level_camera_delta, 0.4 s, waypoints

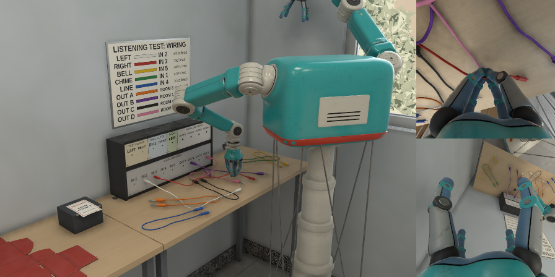R 403 -3 1953, -13 98 12, -91 -7 -40, 126, tips 0 -73 123, 72 0 123, 0 72 123, -72 0 123. L 112 688 1723, 1 100 1, 35 -1 94, 0, tips 0 5 125, 5 0 126, 0 -5 123, -6 0 124. Base. Camera 1485, 0 29 96, 100 1 0

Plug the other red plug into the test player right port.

R500500500499500500500m500500500 L500500500500500500500t500486492i479500487m500515491r517500489 B499500501
